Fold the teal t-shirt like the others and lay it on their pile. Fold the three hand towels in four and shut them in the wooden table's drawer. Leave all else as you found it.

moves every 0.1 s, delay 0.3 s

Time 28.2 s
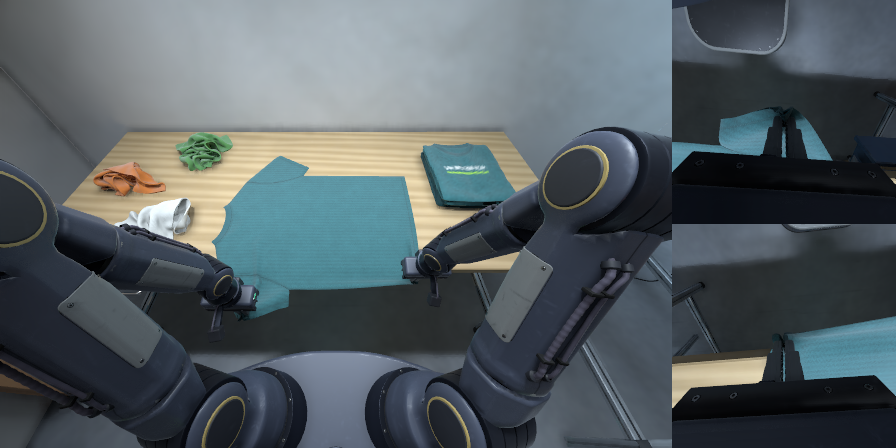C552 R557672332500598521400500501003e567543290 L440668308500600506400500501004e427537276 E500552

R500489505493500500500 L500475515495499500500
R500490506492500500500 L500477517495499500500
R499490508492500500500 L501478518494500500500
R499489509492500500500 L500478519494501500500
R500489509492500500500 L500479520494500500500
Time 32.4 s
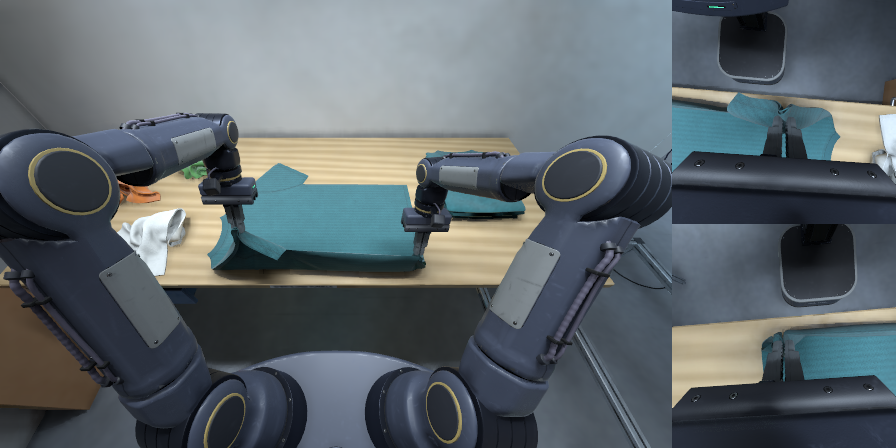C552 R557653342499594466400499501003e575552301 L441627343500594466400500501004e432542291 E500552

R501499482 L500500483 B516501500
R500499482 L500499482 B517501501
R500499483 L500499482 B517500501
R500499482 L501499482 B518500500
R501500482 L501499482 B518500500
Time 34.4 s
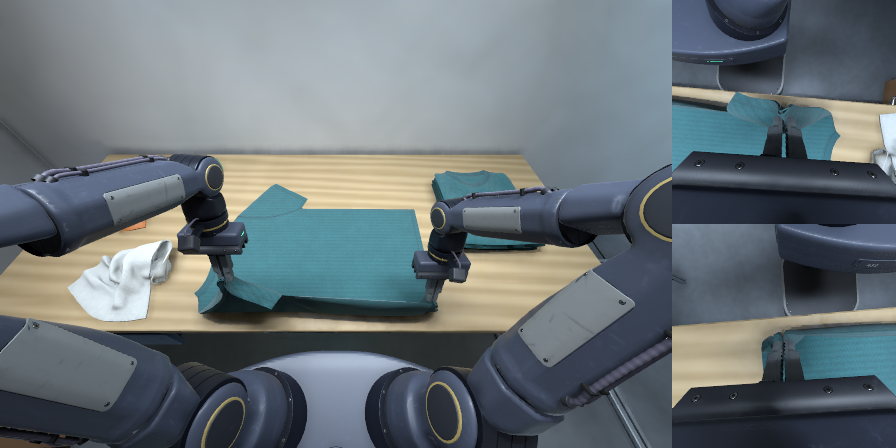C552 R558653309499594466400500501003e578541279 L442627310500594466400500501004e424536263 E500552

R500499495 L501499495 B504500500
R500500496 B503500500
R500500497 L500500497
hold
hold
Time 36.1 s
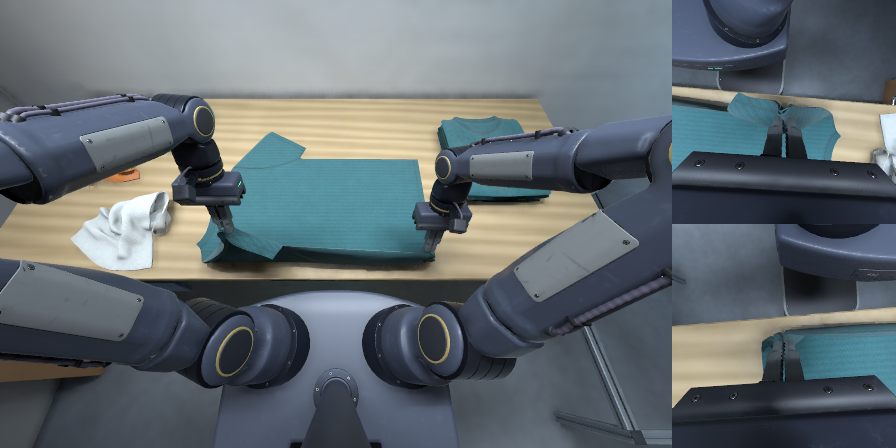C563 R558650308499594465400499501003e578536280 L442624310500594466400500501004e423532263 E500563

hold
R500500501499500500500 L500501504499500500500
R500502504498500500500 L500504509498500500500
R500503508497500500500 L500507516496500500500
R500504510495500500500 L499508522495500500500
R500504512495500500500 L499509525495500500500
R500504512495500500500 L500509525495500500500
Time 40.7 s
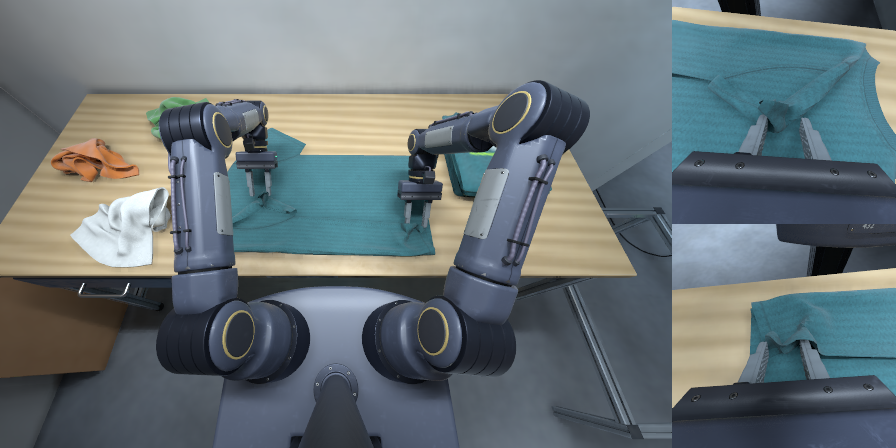C564 R558669330499571430400500501040e573568322 L442668358500571430400500501040e440583334 E500563

R501483523508499500500 L499483521509500500500
R501484527512499500500 L500484523512500500500
R501486529515500500500 L500487523514500500500
R501488529515500500500 L500489523516500500500
R502489529516500500500 L500489524516500500500
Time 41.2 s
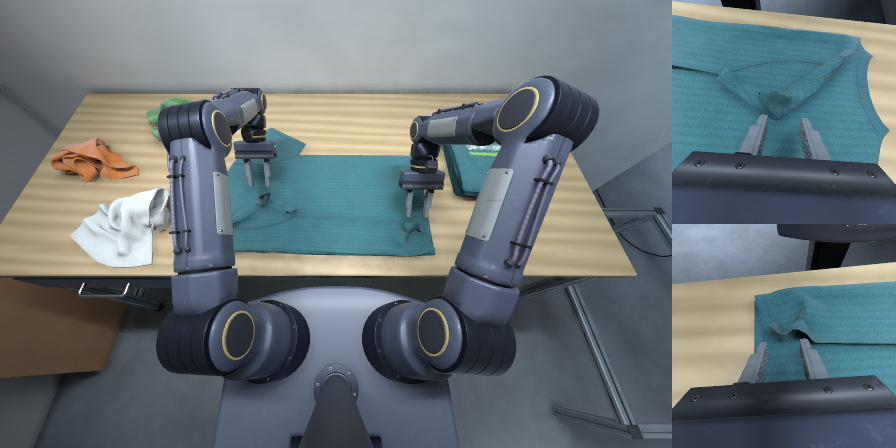C564 R559664336499575434400500501040e572564320 L442663363499575434400500501040e440581333 E500563

R502489529516500500500 L500490523516500500500
R502489529515500500500 L500490522516500500500
R501489529515500500500 L500489523515500500500
R501490528515500500500 L501489522515500500500
R502491522512500500500 L500492517512500500500
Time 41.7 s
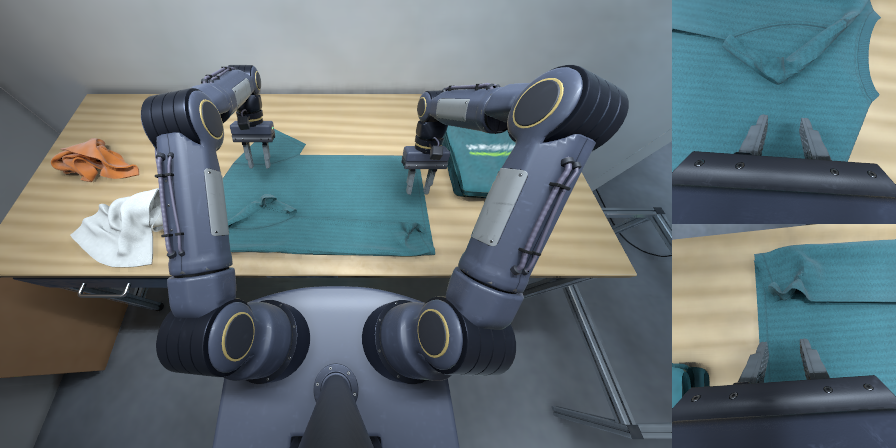C564 R560656354500591459400500501040e572558314 L442656378499591459400500501040e440573329 E500563

R502493515509500500500 L500494512509500500500
R500497507505500500500 L500497506
hold
R500499499
hold
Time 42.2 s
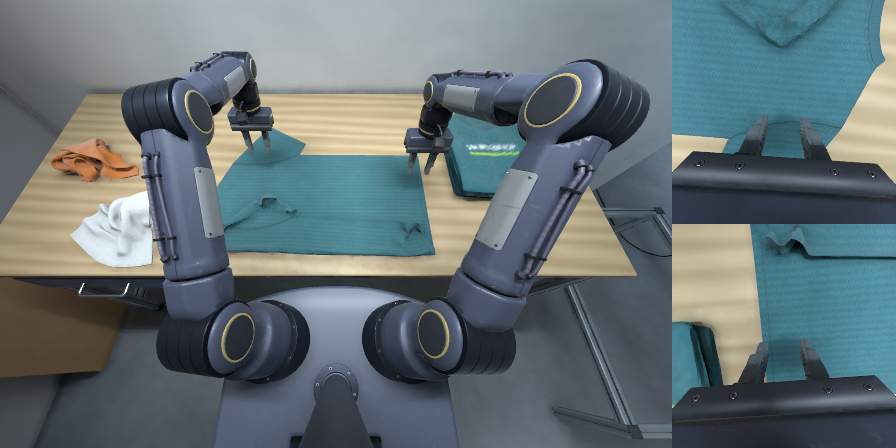C564 R561652367500598481400500501040e573554311 L442652389500598481400500501040e439567326 E500563

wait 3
L500500498
hold
hold
L500499499501500500500
hold
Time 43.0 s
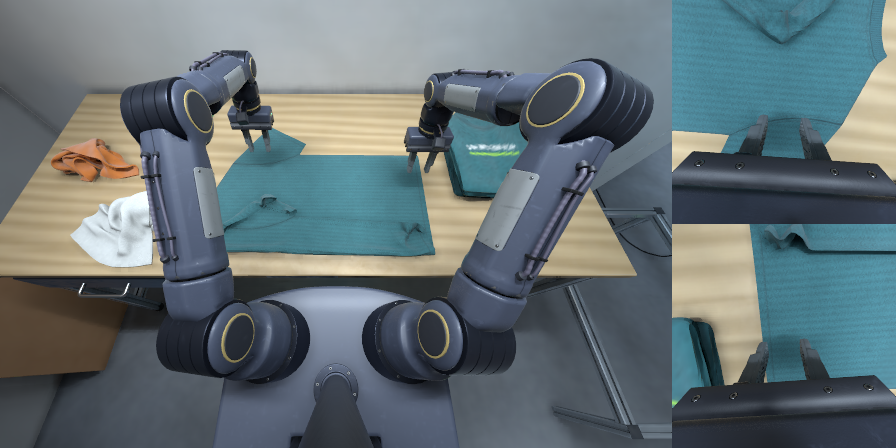C564 R561652368500598482400500501040e573554311 L442652389500598482400500501040e439567326 E500563

L500499495
L500501488501500500500
L500503478503500500500
L500504469504500500500
L501505463505500500500
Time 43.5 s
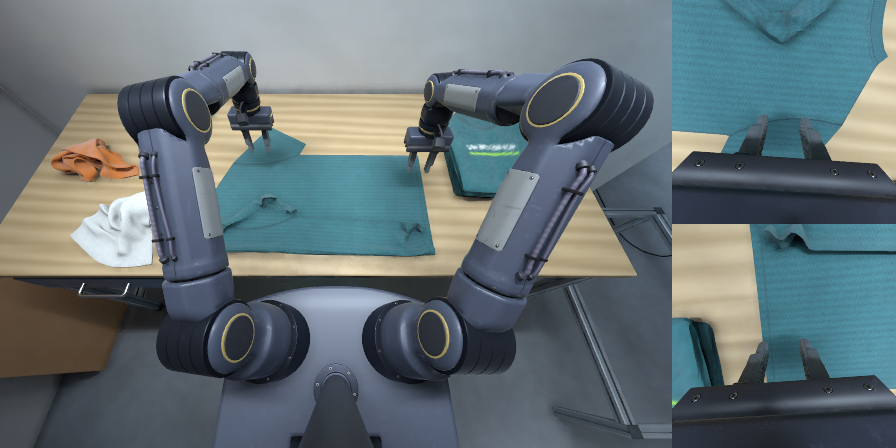C564 R561652368500598482400500501040e573554311 L442652389500598483400500501040e439566325 E500563

L501506461505500500500
L501506461505500500500
L501506461505500500500
L501506461505500500500
L501506461505500499500
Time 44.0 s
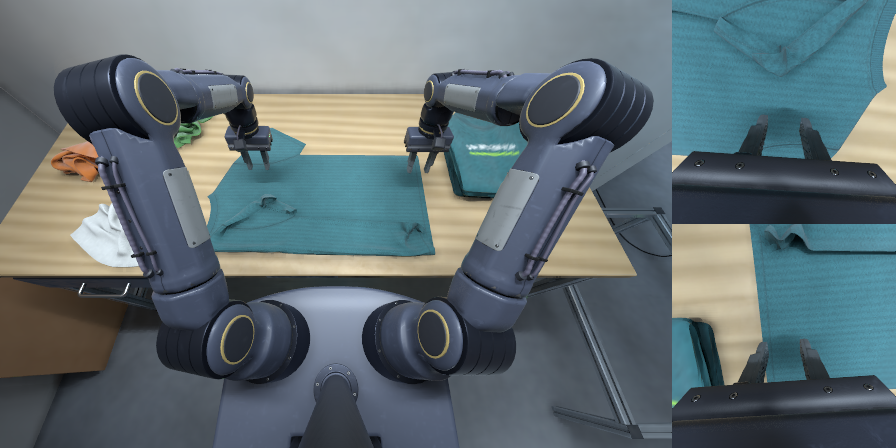C564 R561652368500598482400500501040e573554311 L443655372500600490400500501040e436552313 E500563

L500509462504500500500
L500514465502500500500
L501519468501500500500
L500524472
L500525480
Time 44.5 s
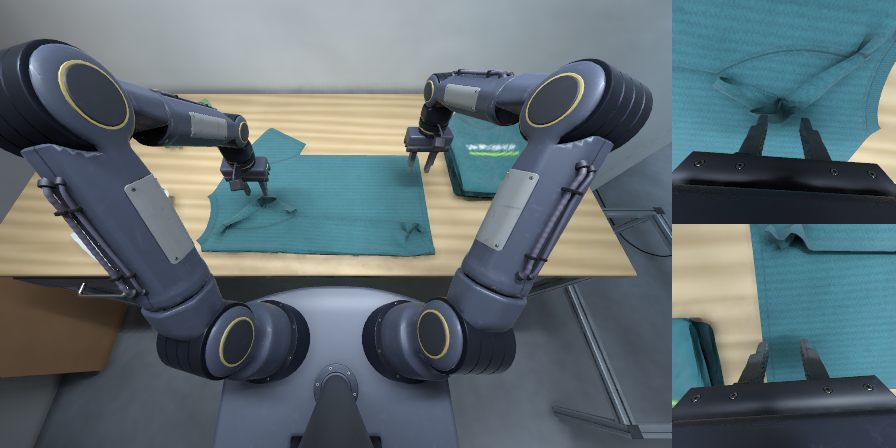C564 R561652368500598482400500501040e573554311 L443659352500600499400500501040e433542300 E500563

L499522490
L500513497
L500505499
hold
hold
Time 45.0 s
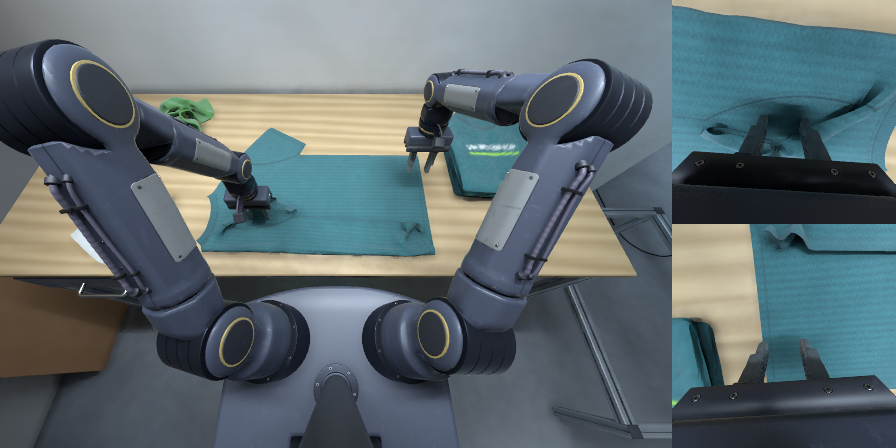C564 R561652368500598482400500501040e573554311 L443671340500600500400500501040e434544303 E500563

L500499503
L500499508
L500500513
L500500517
L500500519
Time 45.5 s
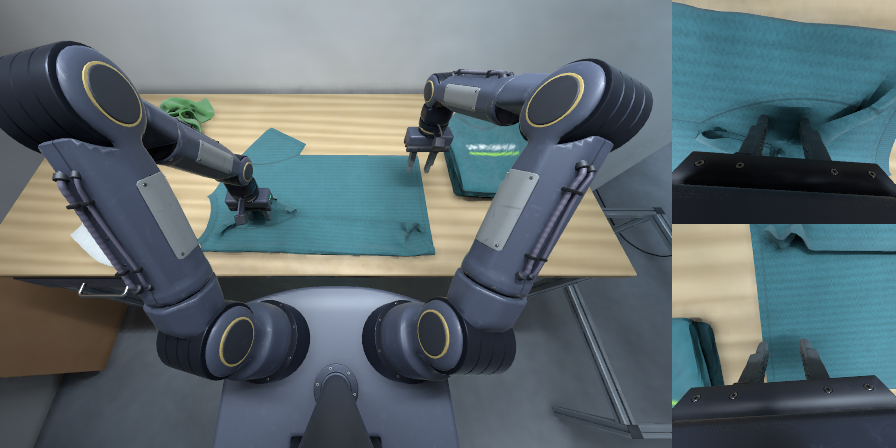C564 R561652368500598482400500501040e573554311 L443672341500600500400500501040e434545304 E500563

L501499520
L501499520
L500499520
L500500520
L500500519
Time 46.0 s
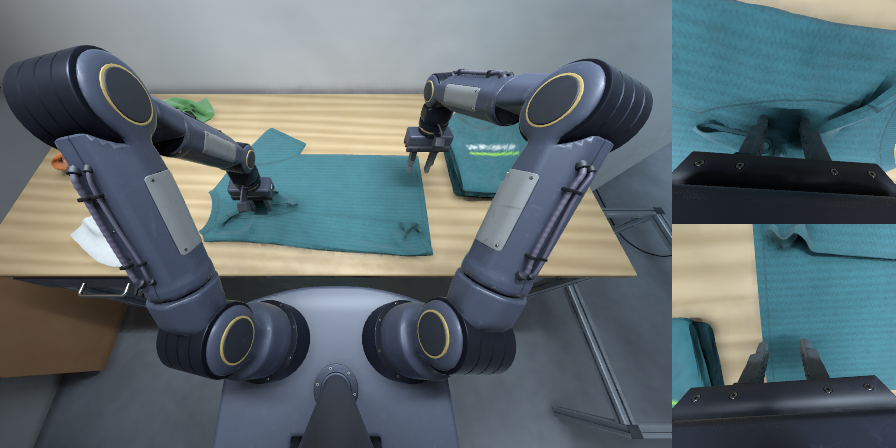C564 R561652368500598482400500501040e573554311 L443672350500600500400500501040e434548308 E500563

L500499519
L500499519
L500499520
L500500519
L500500515
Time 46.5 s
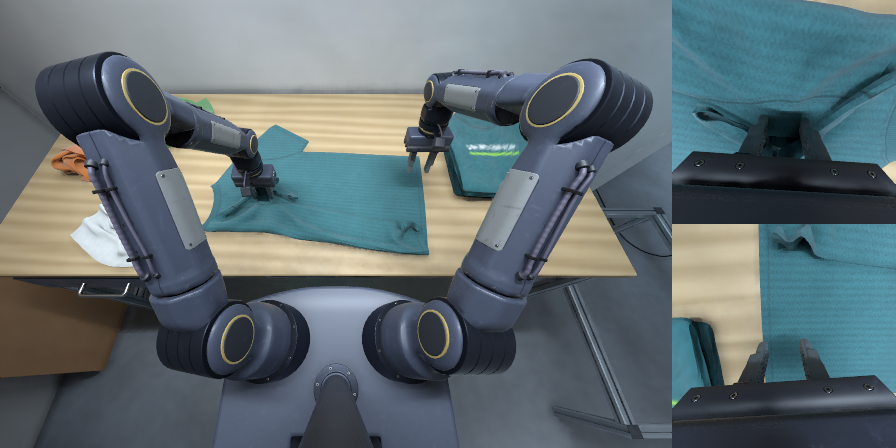C564 R561652368500598482400500501040e573554311 L443672361500600500400500501040e435552313 E500563

L500500510
L500499505
hold
hold
hold
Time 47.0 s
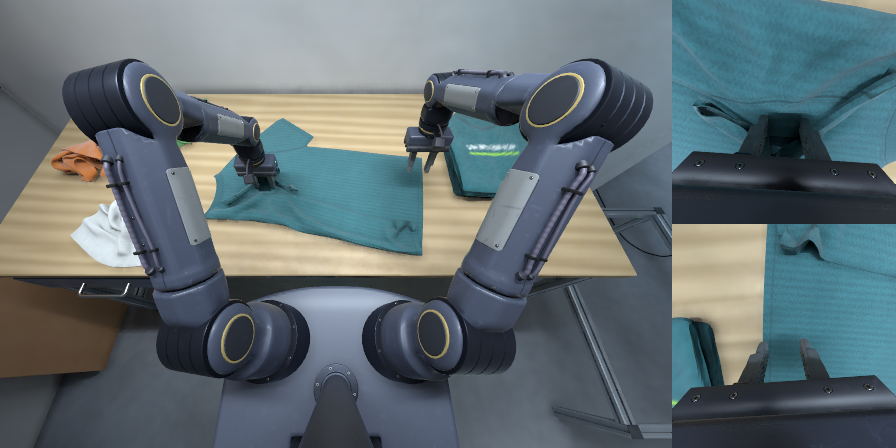C564 R561652368500598482400500501040e573554311 L443672369500600500400500501040e435556317 E500563

R501500501501497500500 L500497501501501500500
R501501504502493500500 L500494503
R502502507504489501500 L500491506501500500500
R503502509505485501500 L500488508502500500500
R503501510506483501500 L500487509502500500500
R502502510506483502500 L500487509502500500500
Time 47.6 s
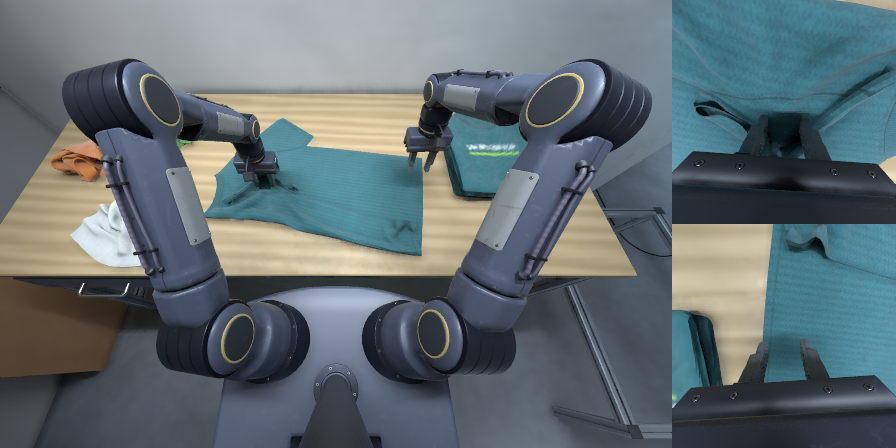C564 R561652369501599484400500496040e573554311 L443671371500600501400500502040e435556317 E500563

R503502510506483502500 L500488509
R503502510505484501500 L500489510502500500492
R503503511505483501500 L500490514503500500500
R502504511504482501500 L500492518503500500500
R502504511503482501500 L500496522504500500500
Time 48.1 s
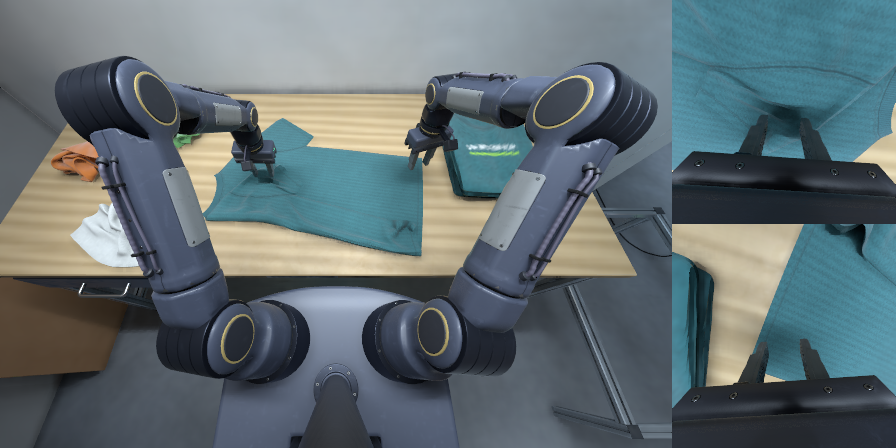C564 R563654375501600495407499464040e575555311 L443665377500600504400500502040e435554315 E500563

R502504510501483500500 L499499526505500500500
R502505510500483500500 L499500529506500500500
R502505511500482500500 L500500531506500500500
R502505511500482500500 L500500531506500500500
R502505511500482500500 L499500531506500500500
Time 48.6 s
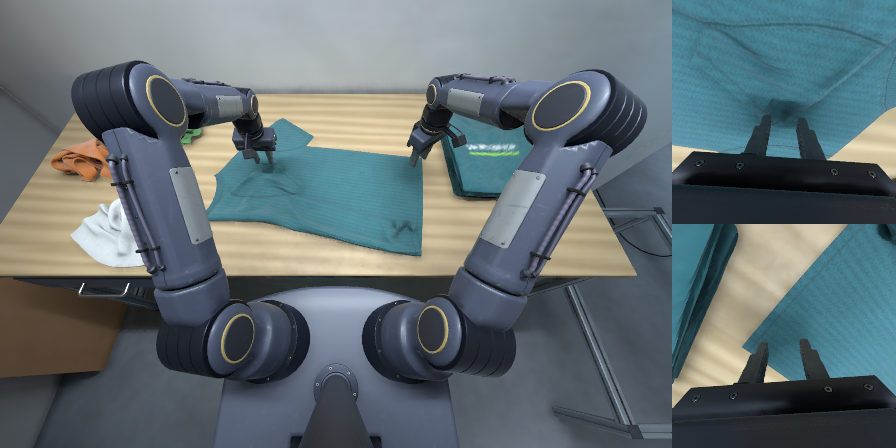C564 R564656381500600500423500436040e578559313 L443662389500599511400500502032e436557318 E500563

R502505511500482500500 L499501531507500500500
R502506511500482500500 L499501531507500500500
R502505511501483500500 L499501530506500500500
R501505511501482500500 L500500531506500500500
R502505511500483500500 L500500531506500499500
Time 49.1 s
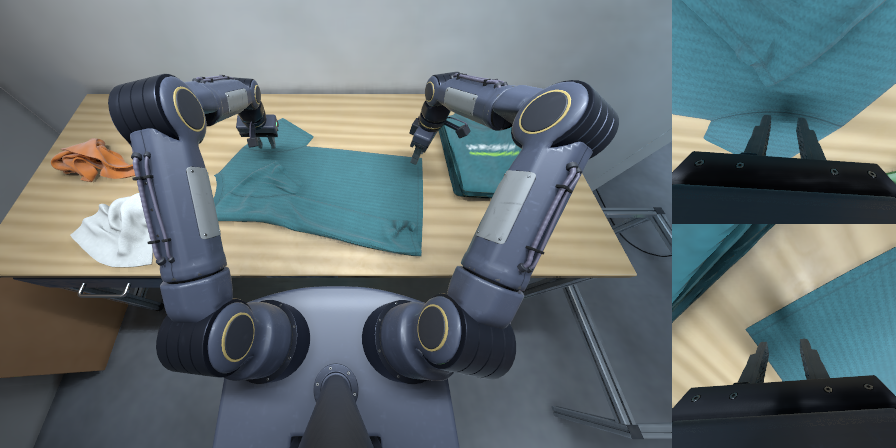C564 R565659387500600499447500415040e579565318 L443663404500598521400500502032e437565324 E500563

R502505510500483500500 L499500530506500499500
R502505510500482500500 L499500530506500500500
R502505510500483500500 L500500529506500501500
R501504508500486500500 L499500524505500500500
R500502505501491500500 L499500516504500500500
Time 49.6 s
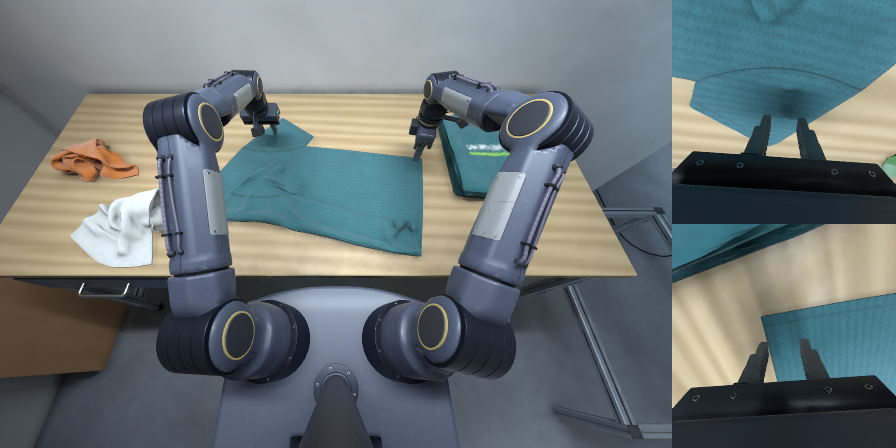C564 R566662394500600500480500402040e580572322 L443664423501595531400501502032e439576331 E500563

R500500502501496500500 L499499507
hold
L500499499
R500500499500500500500
L500499498500500500540
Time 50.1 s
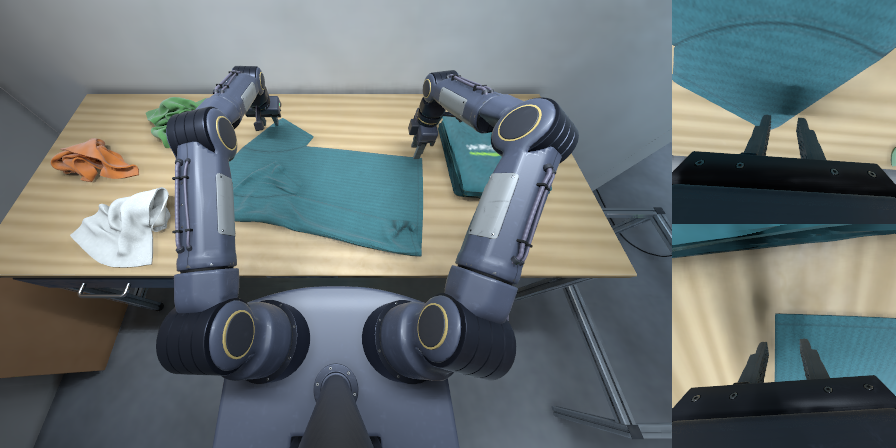C564 R567664397500600500498500400040e579577324 L443664432501593537400500502032e441586335 E500563

R500499499 L500498491499500500540
L500496483498500500540
L499493472496501500540
L498491464494502500540
L498490460492502500540
L499491459492501500540
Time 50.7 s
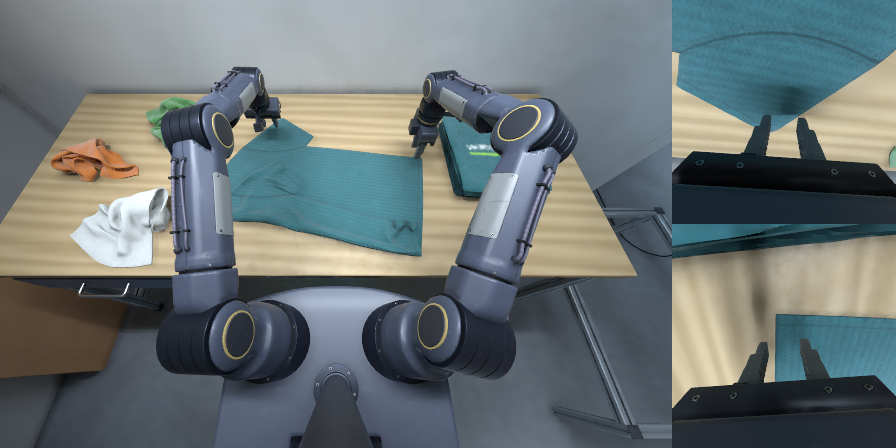C564 R567664397500600500498500400040e579577324 L443664430501593537400500502032e440582333 E500563

L499492459492501500538
L499492460493501500500
L499494460493502500500
L499496459494502501500
L499498459495502501500
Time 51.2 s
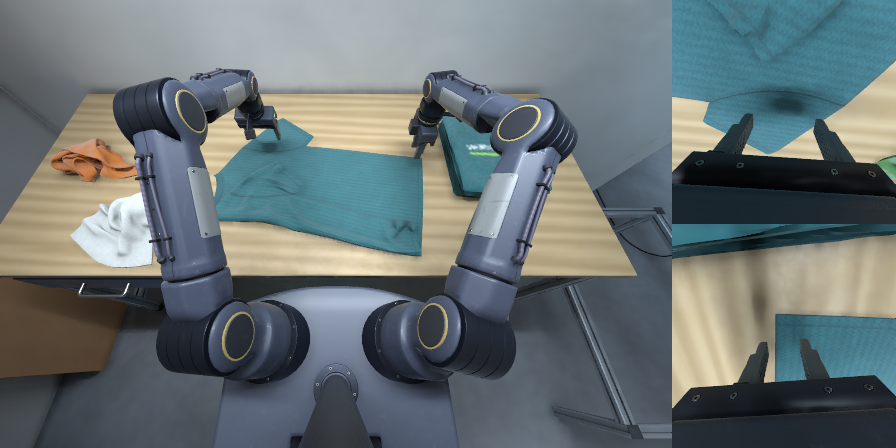C564 R567664397500600500498500400040e579577325 L442659409501597524400500505085e436566325 E500563

L500500460496502500500
L499501460496502500500
L499502460496501500500
L500502459496501500500
L500502460496502500500
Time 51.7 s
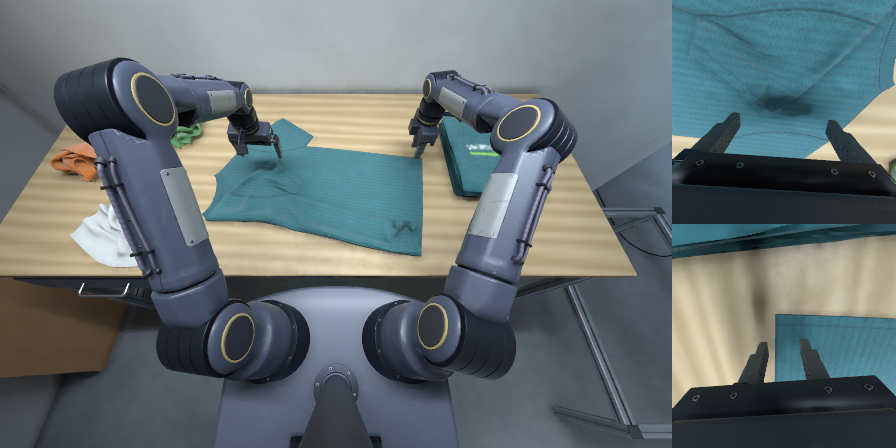C564 R567664397500600500498500400040e579577325 L442658388501599515400500508110e434554315 E500563

L499502460496502501500
L499502461496502501500
L500502460496502500500
L499503460496502500500
L499506462496502500500
